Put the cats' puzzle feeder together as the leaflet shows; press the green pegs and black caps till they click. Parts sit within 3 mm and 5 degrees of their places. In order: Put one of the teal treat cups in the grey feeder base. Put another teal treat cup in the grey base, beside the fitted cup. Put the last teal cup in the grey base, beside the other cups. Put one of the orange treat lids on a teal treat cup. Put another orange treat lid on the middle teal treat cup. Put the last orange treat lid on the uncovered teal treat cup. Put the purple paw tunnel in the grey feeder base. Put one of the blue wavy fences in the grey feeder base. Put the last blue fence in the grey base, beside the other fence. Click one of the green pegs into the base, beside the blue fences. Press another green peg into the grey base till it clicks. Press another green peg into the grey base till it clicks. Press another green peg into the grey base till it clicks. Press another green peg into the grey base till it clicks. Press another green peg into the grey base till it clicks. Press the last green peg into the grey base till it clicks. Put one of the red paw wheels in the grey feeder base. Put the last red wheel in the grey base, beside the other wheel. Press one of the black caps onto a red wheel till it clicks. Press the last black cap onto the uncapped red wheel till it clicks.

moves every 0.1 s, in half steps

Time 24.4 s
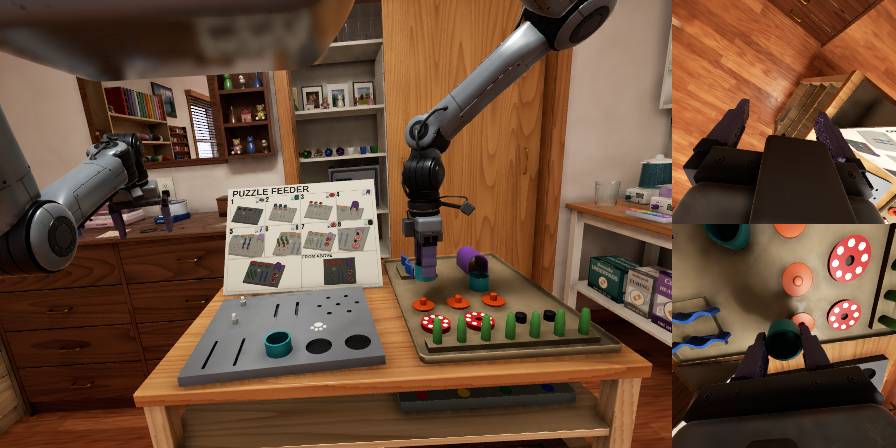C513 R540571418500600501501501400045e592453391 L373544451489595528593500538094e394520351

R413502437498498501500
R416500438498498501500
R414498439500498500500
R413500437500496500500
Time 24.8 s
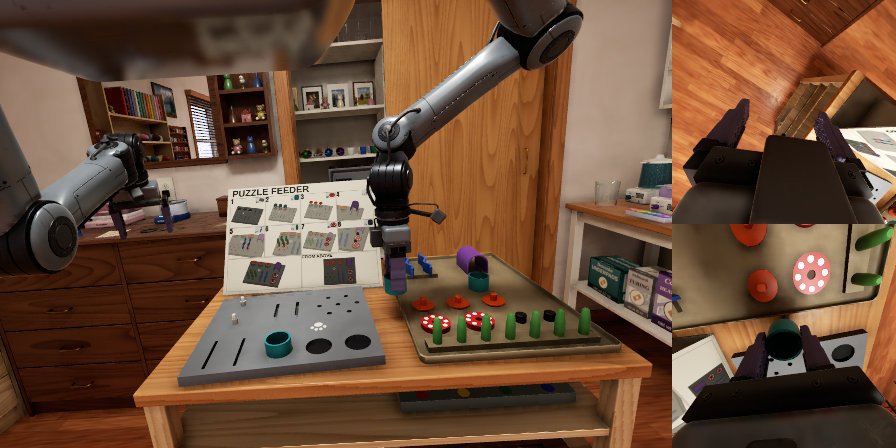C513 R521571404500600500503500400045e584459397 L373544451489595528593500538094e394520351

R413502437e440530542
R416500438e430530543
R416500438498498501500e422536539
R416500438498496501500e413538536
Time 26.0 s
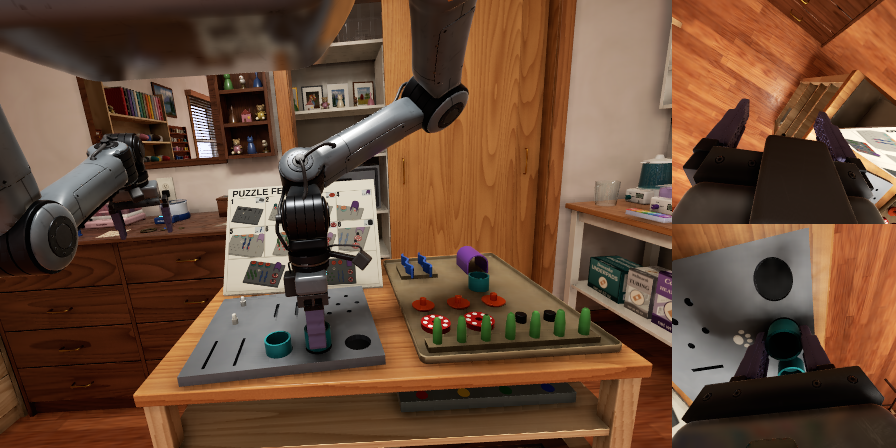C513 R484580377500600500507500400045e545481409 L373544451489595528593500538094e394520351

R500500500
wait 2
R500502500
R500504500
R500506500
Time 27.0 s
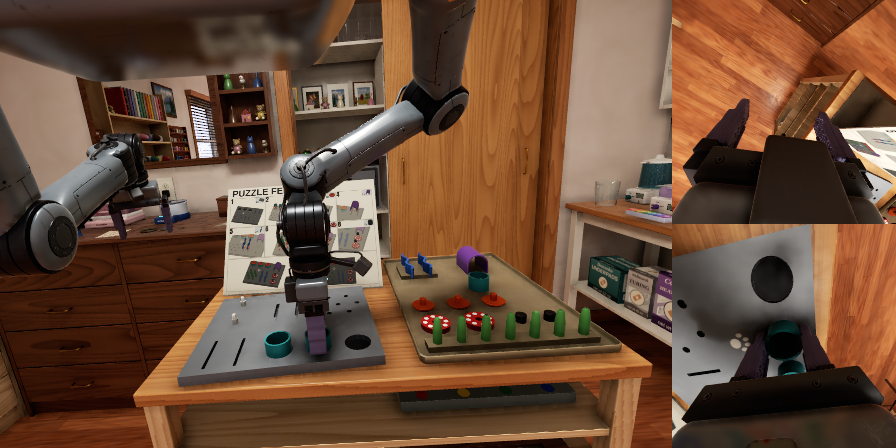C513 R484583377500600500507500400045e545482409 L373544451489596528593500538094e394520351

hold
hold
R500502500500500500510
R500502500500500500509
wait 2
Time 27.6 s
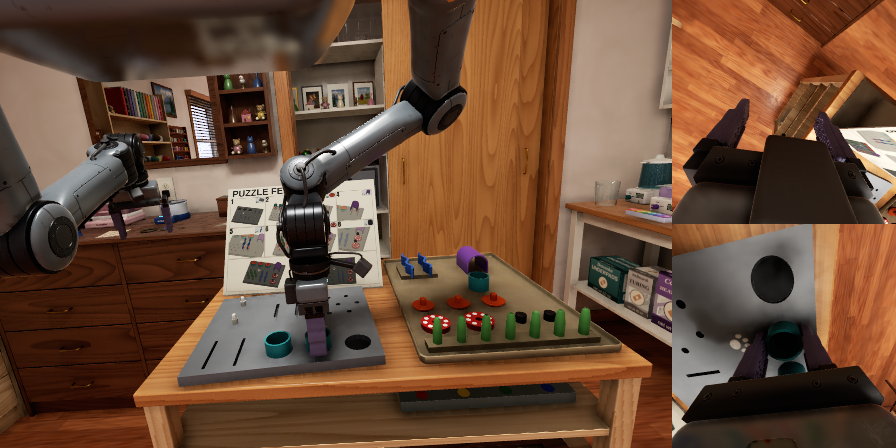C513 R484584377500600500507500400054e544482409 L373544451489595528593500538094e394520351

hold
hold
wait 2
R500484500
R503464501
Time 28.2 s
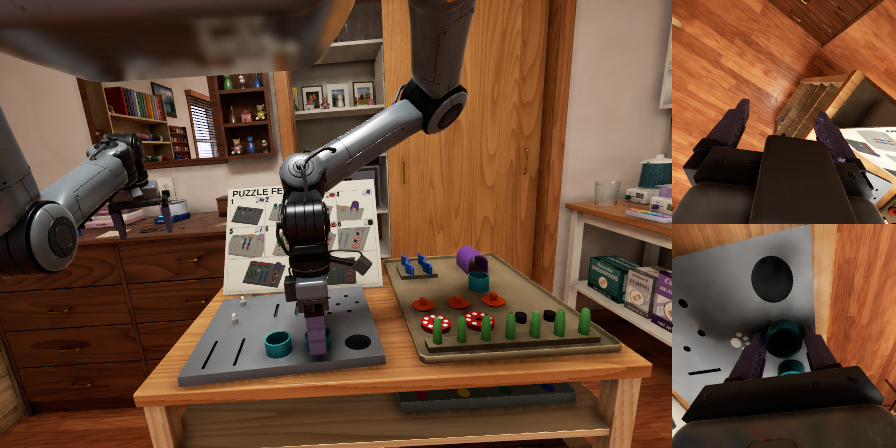C513 R484581377500600500507500400054e544482409 L373544451489595528593500538094e394520351

R518450511
R536446522
R561464535500502500500
R583486545
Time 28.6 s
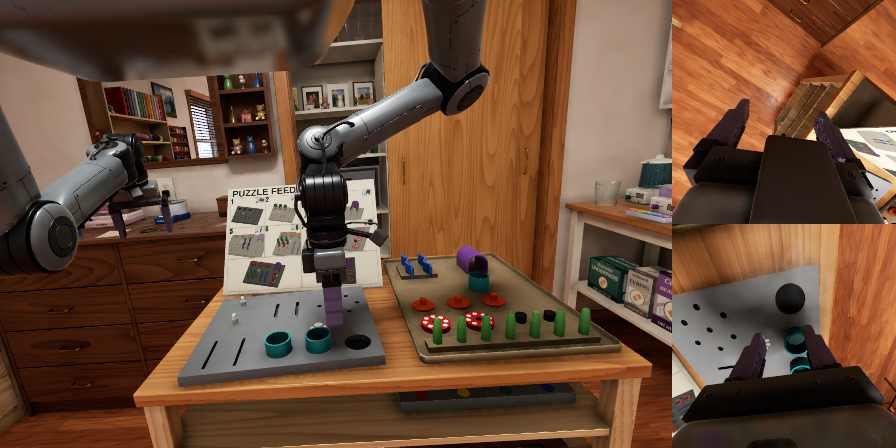C513 R494572383500600500506500400054e554474410 L373544451489595528593499538094e394520351

R593498550500502500500e602452472
R592500553500502500506
R590500553500502500500
R591500551500502500500
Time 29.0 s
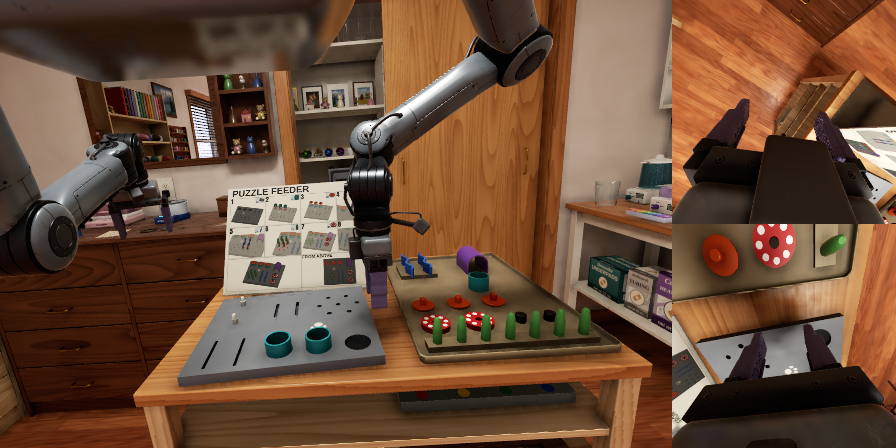C513 R515572395500600500505500400054e576464402 L373544451489595528593499538094e394520351

R591500551500502500500
R592500553500502500500
R590500553500502500500e551466457
R590500553500502500500e541468462
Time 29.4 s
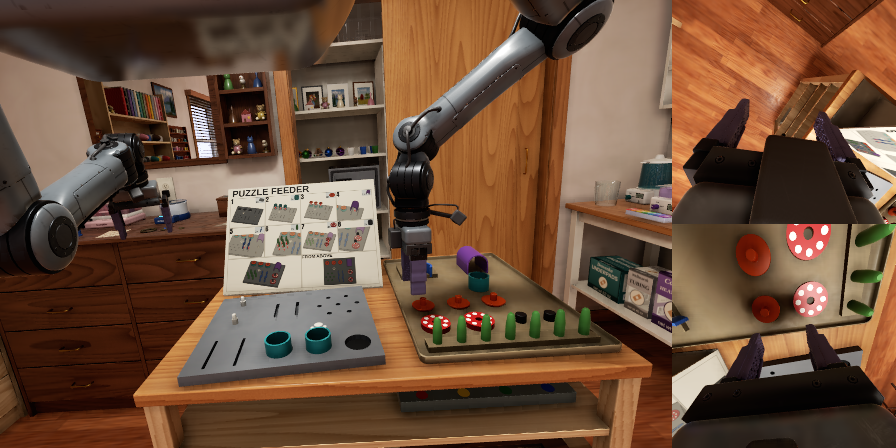C513 R535572406500600500503500400060e590457391 L373544451489595528593499538094e394520351

R592500553500502500500e536476461
R592500553500502500500e531480465
R592500553502504499500e523484472
R590500552
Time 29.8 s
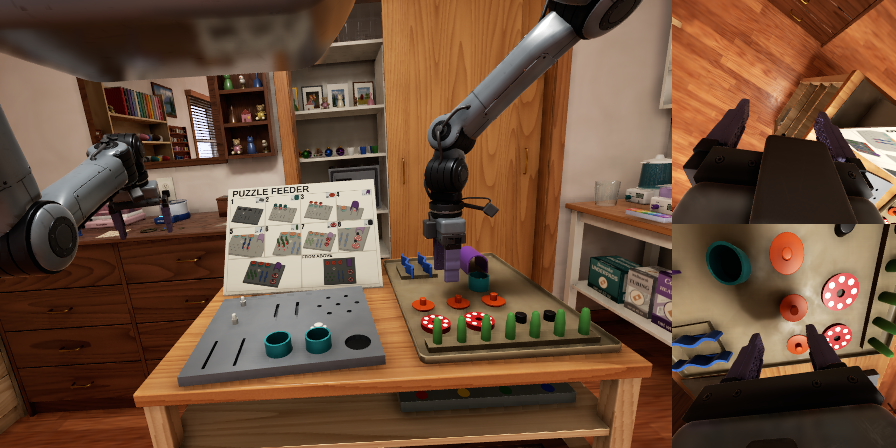C513 R556572418500600500501500400060e597452384 L373544451489595528593499538094e394520351

R591500551500502500500
R590500552
R580504546
R564510537
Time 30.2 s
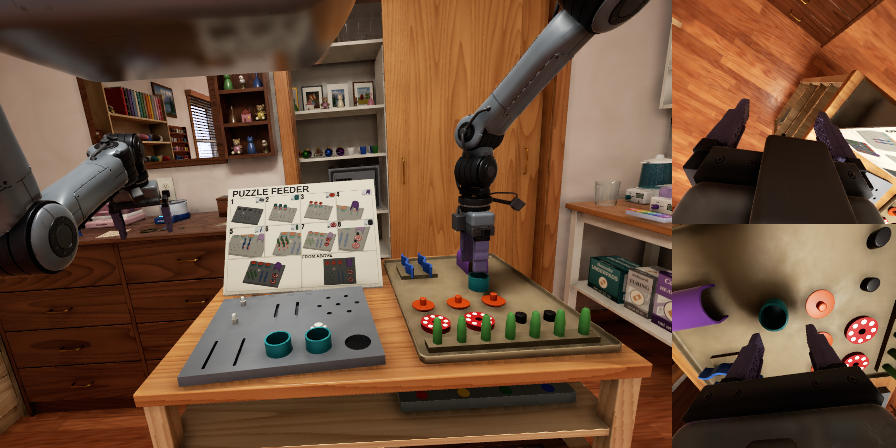C513 R574573429499600500500500400060e599451381 L373544451489595528593499538094e394520351

R538520520499502498500
R513524508
R501518502
R500506500502500499500
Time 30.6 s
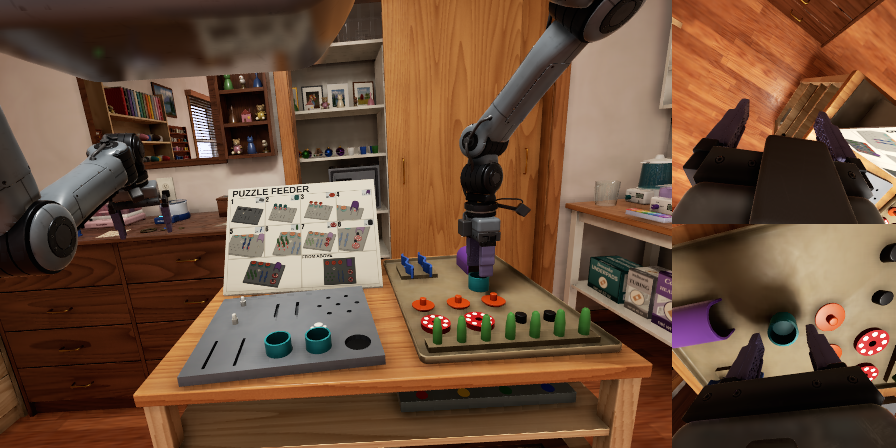C513 R577577431500600500500500400060e597453383 L373544451489595528593500538094e394520351

R500500500
hold
R500502500
R500510500
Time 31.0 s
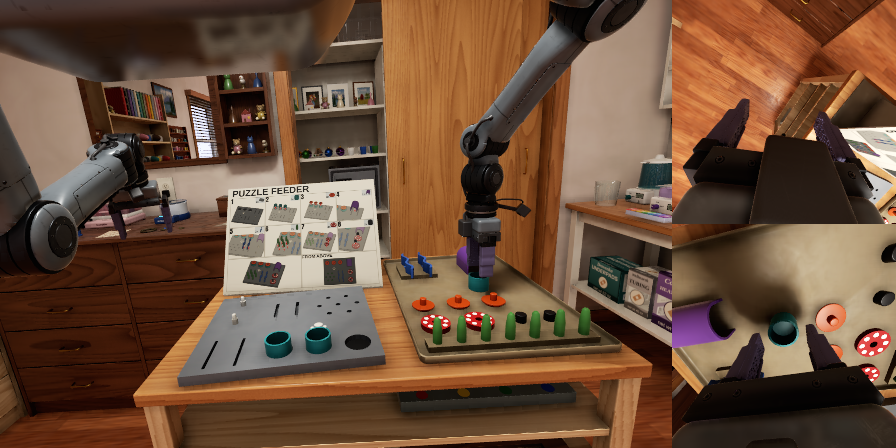C513 R578577431500600500500500400060e597453383 L373544451489595528593500538094e394520351

R500520500e490506514
R500530500
R499532504
R500528500
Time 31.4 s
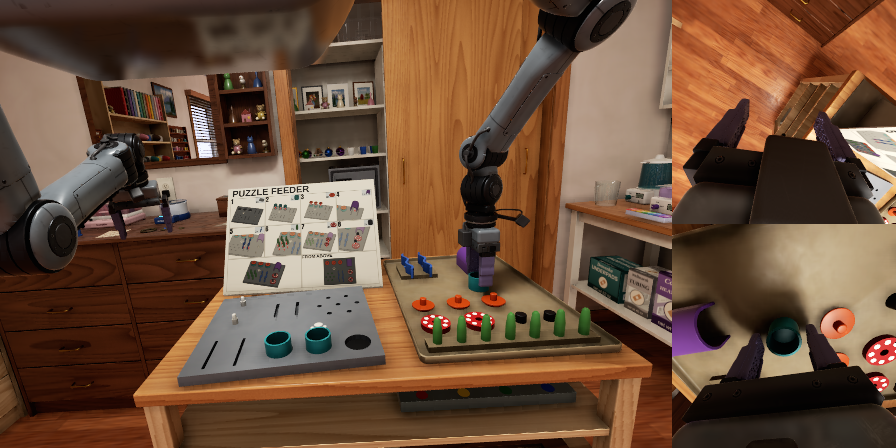C513 R577583431500600500500500400060e595456386 L373544451489595528593500538094e394520351

R500518500
R500508500
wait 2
R500500500500500500477
hold
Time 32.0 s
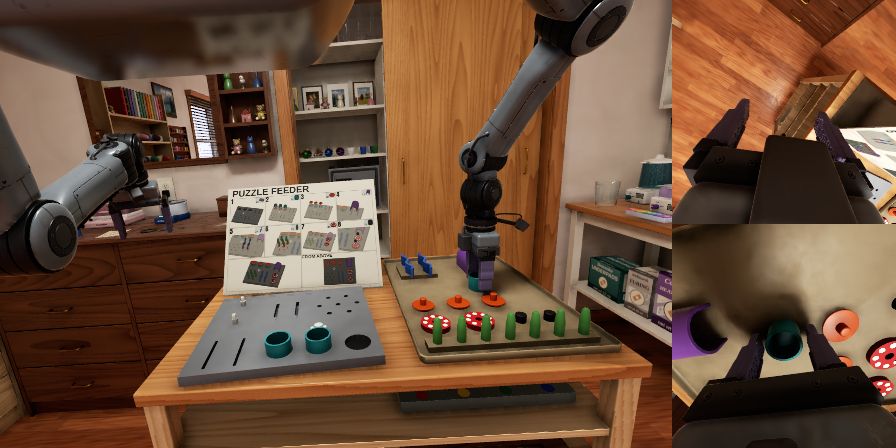C513 R577585431500600500500500400060e594457387 L373544451489595528593500538094e394520351

hold
hold
hold
hold
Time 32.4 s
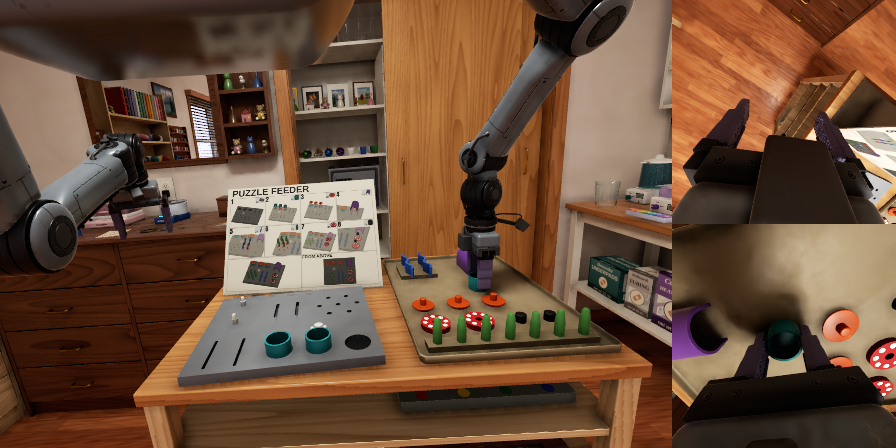C513 R577585431500600500500500400045e594457387 L373544451489595528593500538094e394520351

hold
hold
R500482500
R497464499
R489444491
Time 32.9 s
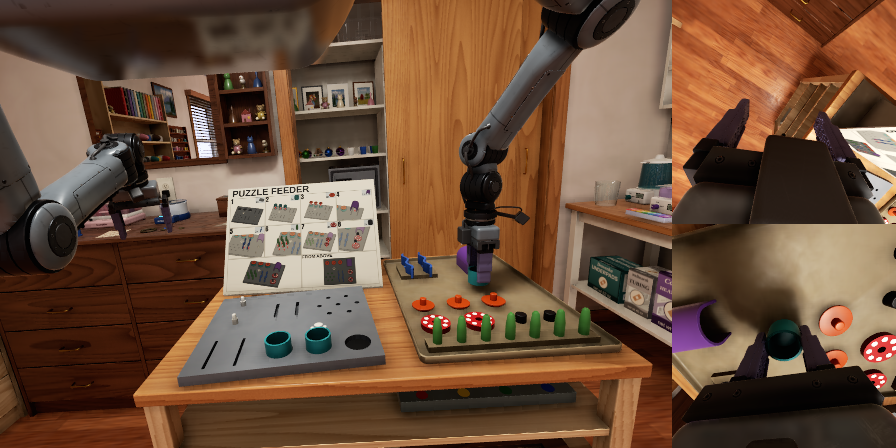C513 R577580430500600500500500400045e595455385 L373544451489595528593499538094e394520351

R473436479
R447454464
R425480448498498501500
R412494440e499500503
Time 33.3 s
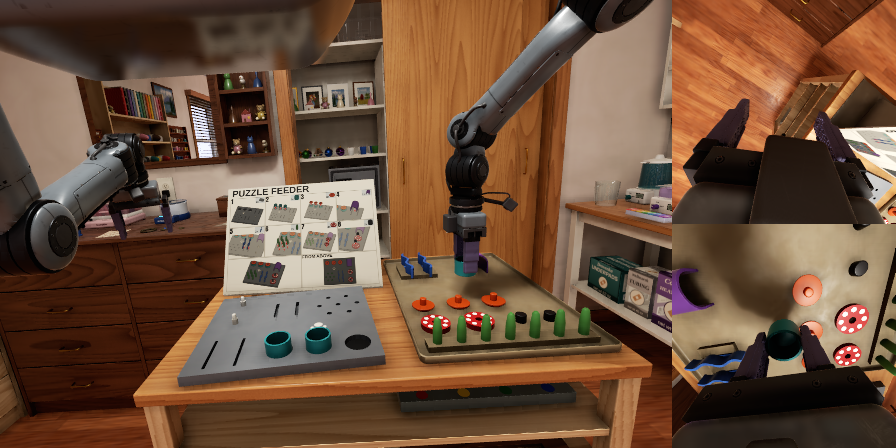C513 R564571421500600500501500400045e599451380 L373544451489595528593500538094e394520351

R411498438500498500500e492502513
R412500440500496500500
R412500440
R412500440
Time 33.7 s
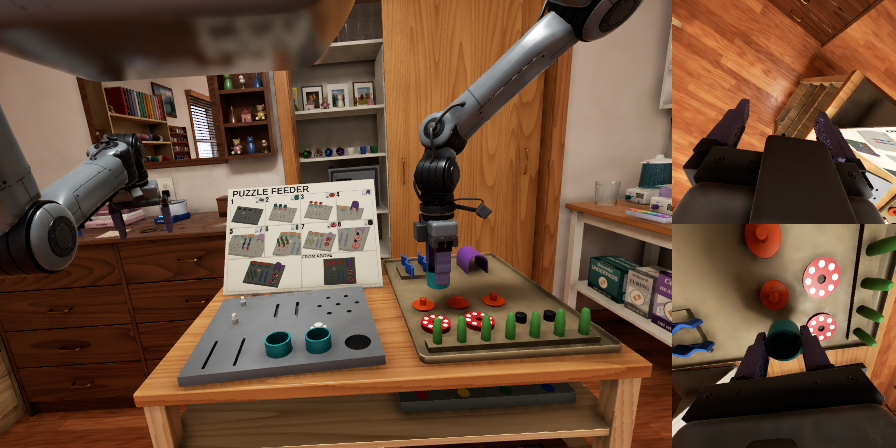C513 R544571408500600500502500400045e597453384 L373544451489595528593500538094e394520351

R414500439498498501500
R414500441498496501500e463524541
R412502440e452528548
R412502440501498502500e444532549
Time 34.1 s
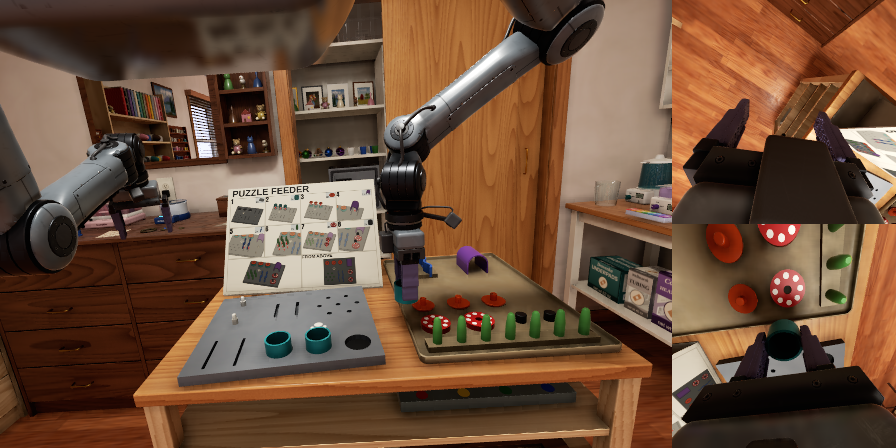C513 R525571394500600500504500400045e589458393 L373544451489595528593500538094e394520351

R412500440500498500500
R414500439500496500500
R417504442
R433522452
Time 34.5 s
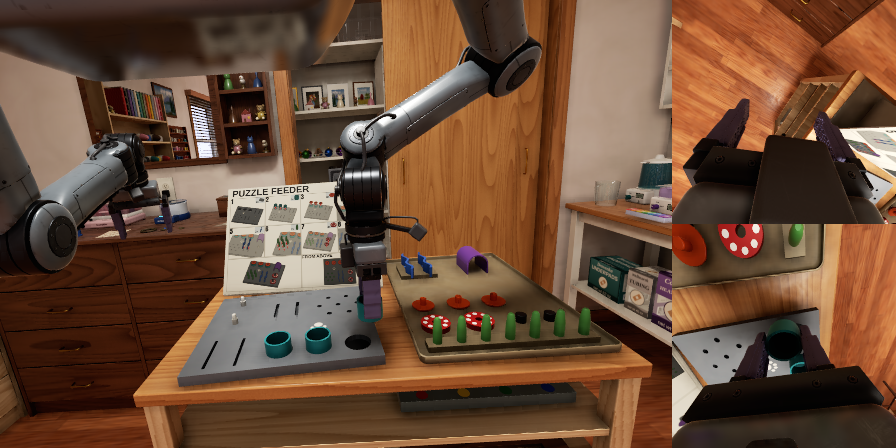C513 R508571383500600500506500400045e572468403 L373544451489595528593500538094e394520351

R452540467
R476540482e462530506
R492532494e485516500
R501516502
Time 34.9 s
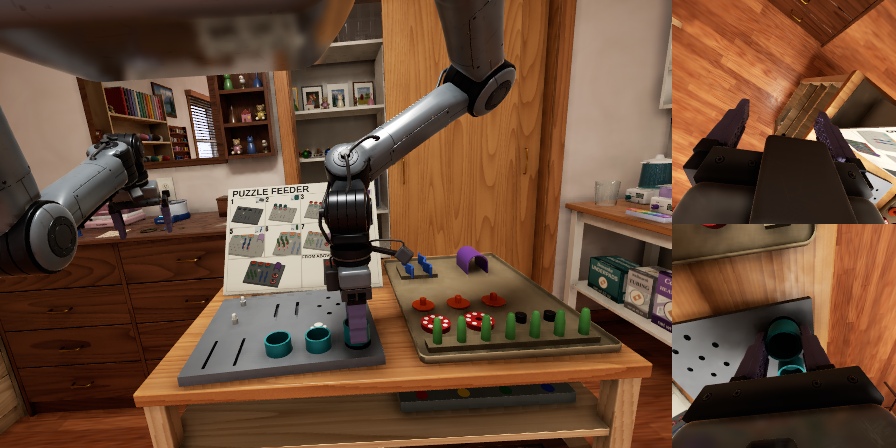C513 R501580378500600500506500400045e563476405 L373544451489595528593500538094e394520351

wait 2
R500500500
hold
R500504500
R500506500
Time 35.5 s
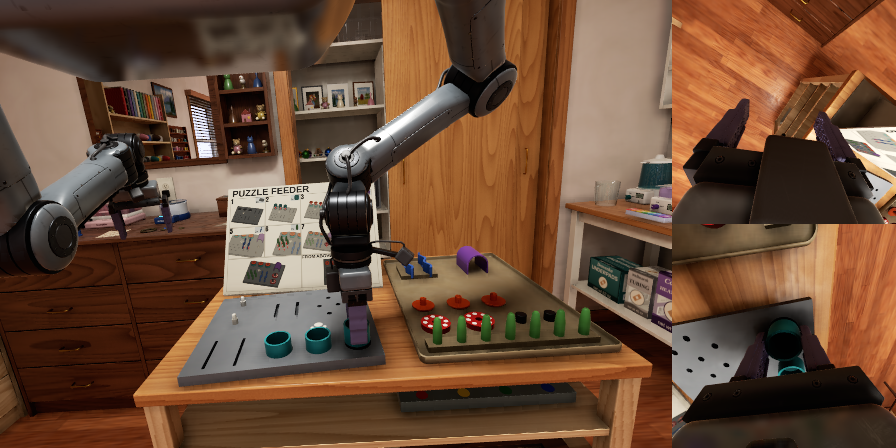C513 R502580378500600500506500400045e564476405 L373544451489595528593500538094e394520351

R500508500
R500510500
R500510500
R500510500
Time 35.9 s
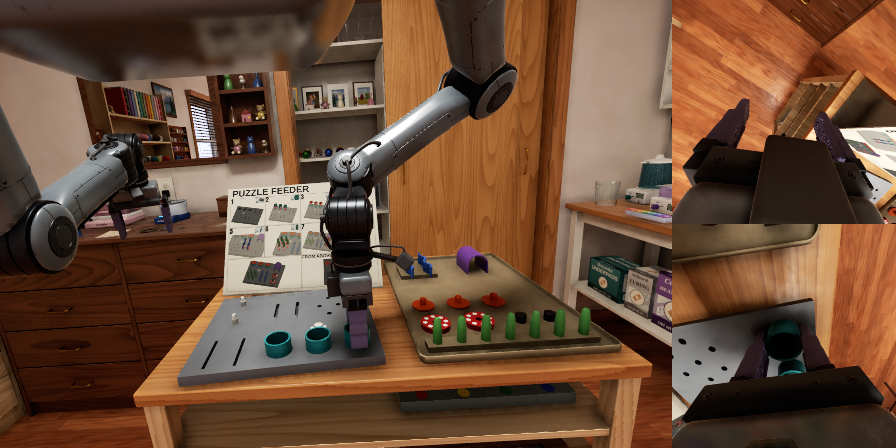C513 R502582378500600500506500400045e564477404 L373544451489595528593500538094e394520351

R500510500
R500506500
hold
hold
R500500500
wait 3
R500500500500500500510
R500500500500500500509
hold
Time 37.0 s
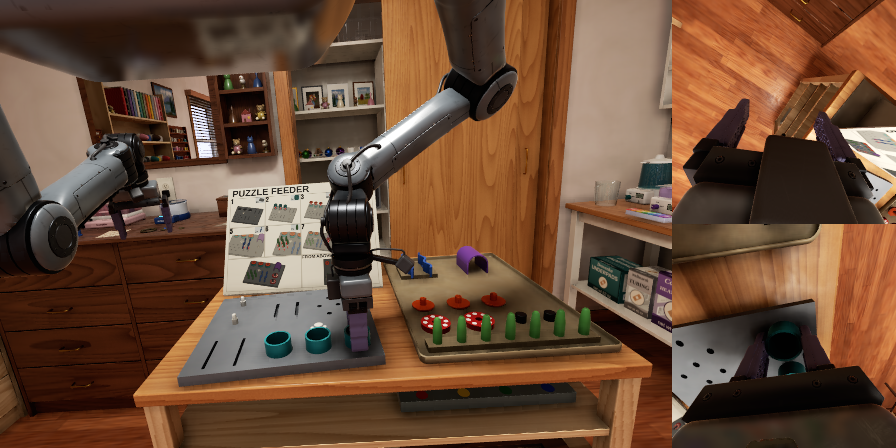C513 R502584378500600500506500400045e564478404 L373544451489595528593500538094e394520351

hold
hold
hold
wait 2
R500484500
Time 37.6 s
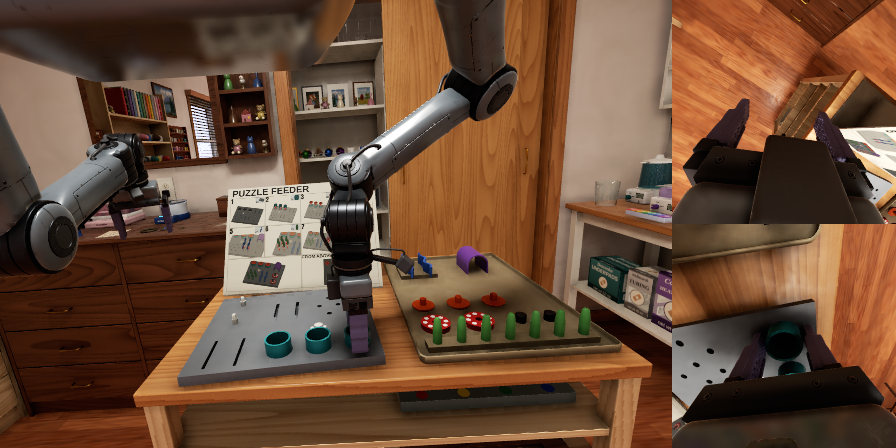C513 R502584378500600500506500400054e564478404 L373544451489595528593500538094e394520351

R503468503
R521458519
R540460534500502500500
R560474552
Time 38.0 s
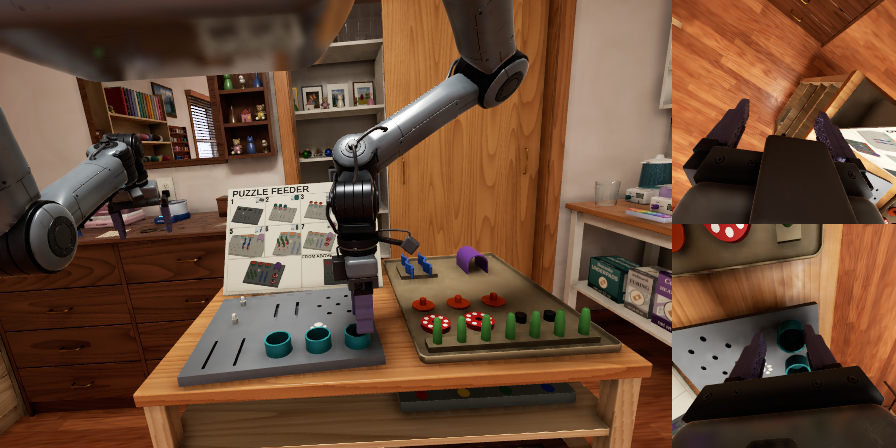C513 R506575382500600500506500400054e570471404 L373544451489595528593499538094e394520351

R574492563500504500474
R580500569500504500500e566454464
R580500569500504500500e555454468
R578500570500504500500e548464466
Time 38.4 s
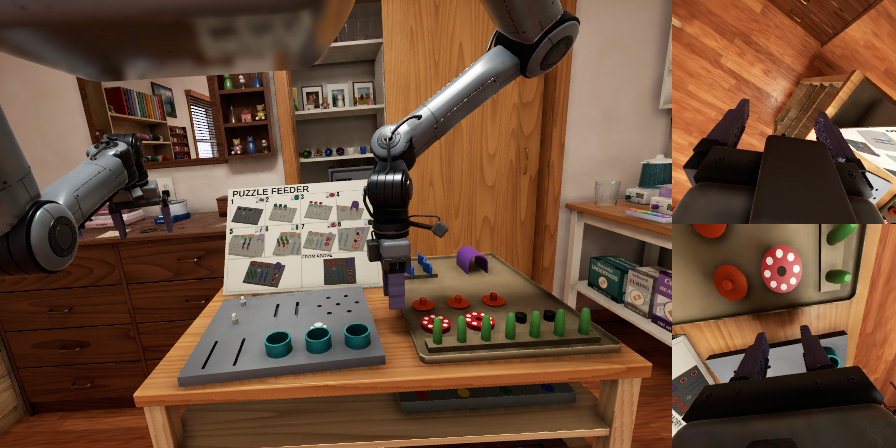C513 R523574397500600500503500400038e584461396 L373544451489595528593499538094e394520351

R578502568500504500500
R569506560500504500500
R555510550500504500500
R532520528
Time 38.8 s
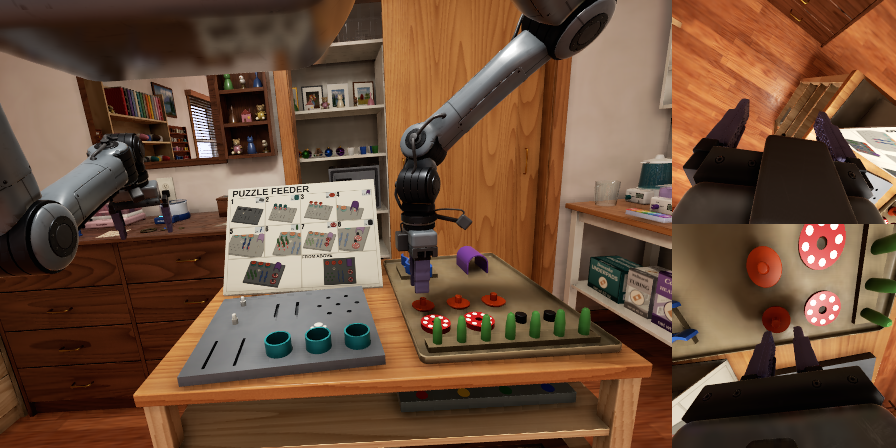C513 R538576410500600500500500400028e591457390 L373544451489595528593499538094e394520351

R511526509
R503518501
hold
R500500500
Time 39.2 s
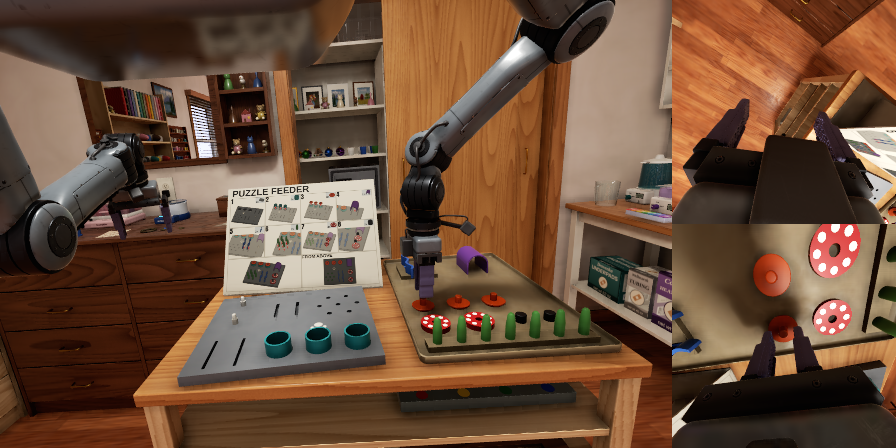C513 R540579412500600500500500400028e590458391 L373544451489595528593500538094e394520351

hold
hold
hold
R499514503
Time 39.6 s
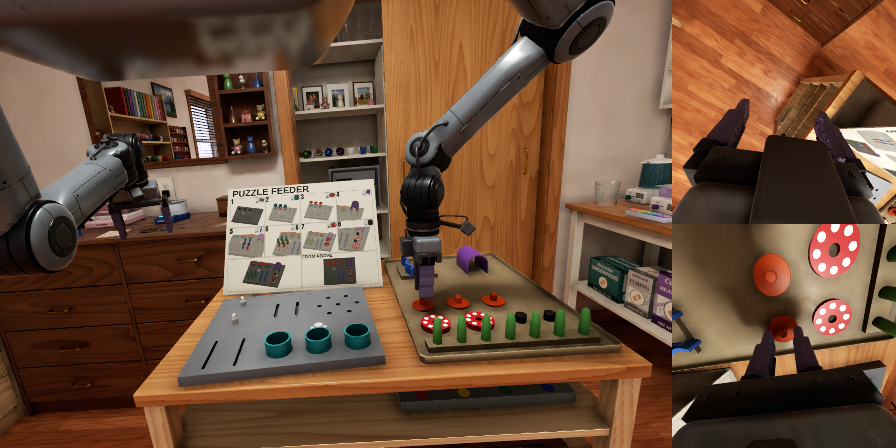C513 R540579411500600500500500400028e590458391 L373544451489595528593500538094e394520351

R499528503
R498530501
R500524500
R500512500
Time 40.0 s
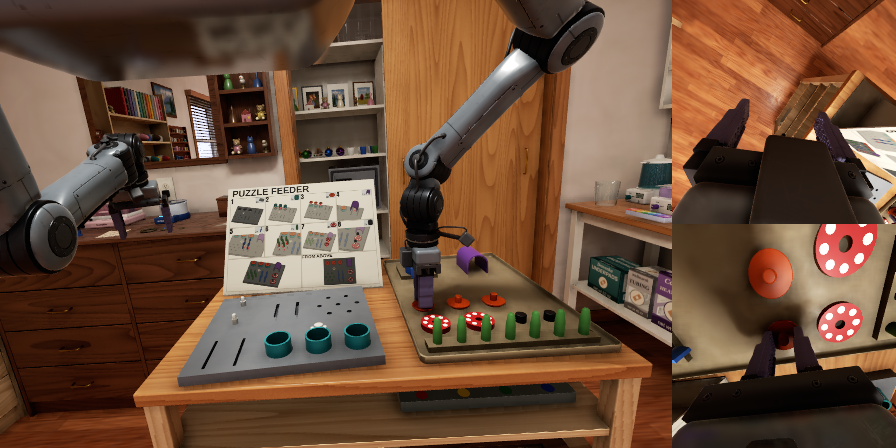C513 R539585412500600500500500400028e588462392 L373544451489595528593500538094e394520351

hold
hold
R500500500500500500479
hold
hold
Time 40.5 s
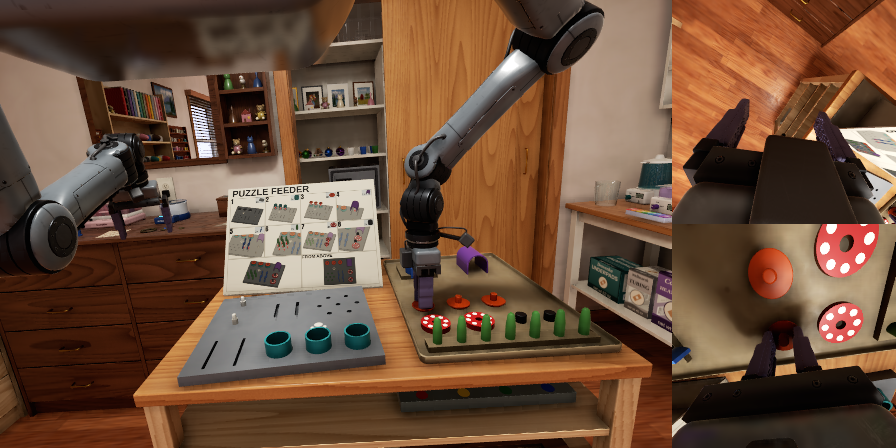C513 R539585412500600500500500400019e588462392 L373544451489595528593500538094e394520351

hold
hold
hold
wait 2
R500482500e501486504
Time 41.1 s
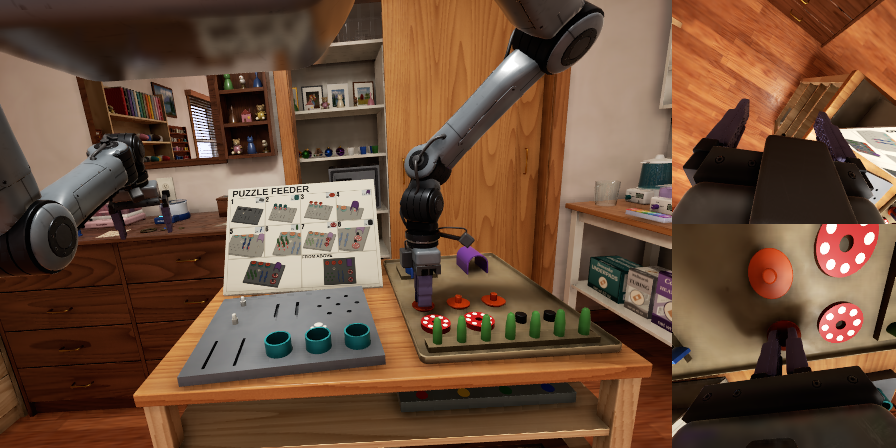C513 R539585412500600500500500400012e588462392 L373544451489595528593500538094e394520351

R498464501
R493444498
R477434488
R448448474
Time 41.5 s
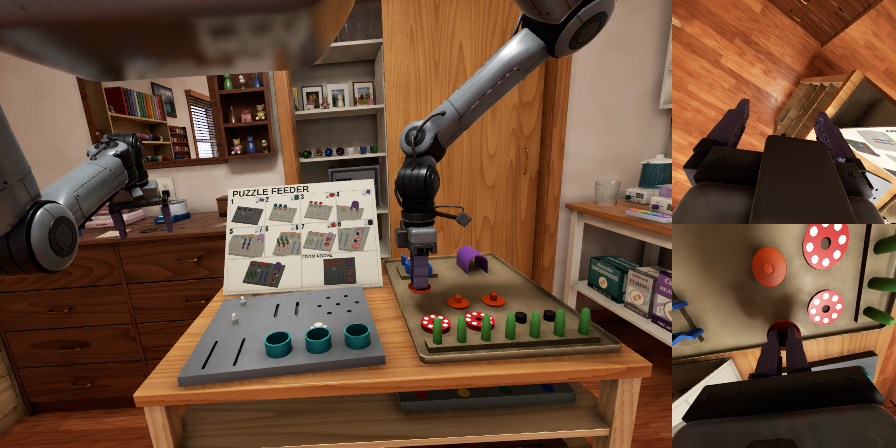C513 R536572410500600500500500400012e591456391 L373544451489595528593499538094e394520351

R421470462500498500500
R406488454500496500500e445516551
R403498453e431526555
R404500455500496500500e424534551
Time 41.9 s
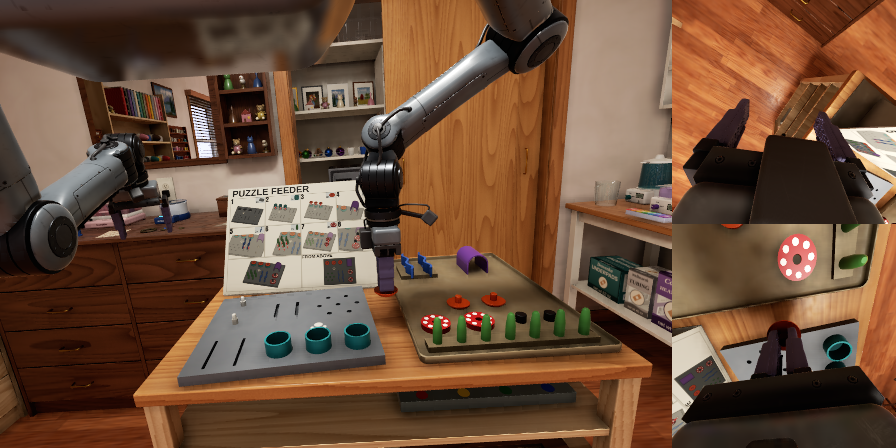C513 R515570400500600500502500400012e581459400 L373544451489595528593500538094e394520351

R405500452e416536547
R405500452500498500500
R406500454500498500500
R404500455500496500500
